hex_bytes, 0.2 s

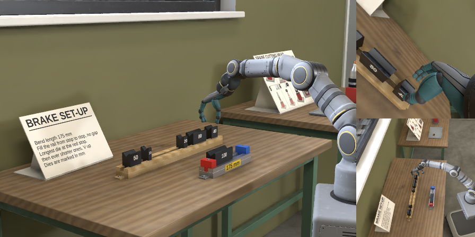R 114 403 1938, 0 100 0, -81 0 59, 44, tips 13 11 104, 18 68 106, 4 68 105. Base. Camera 1358, 0 20 98, 100 0 0

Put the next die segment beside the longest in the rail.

80180C807800800800737800800800800800800800800800800800800
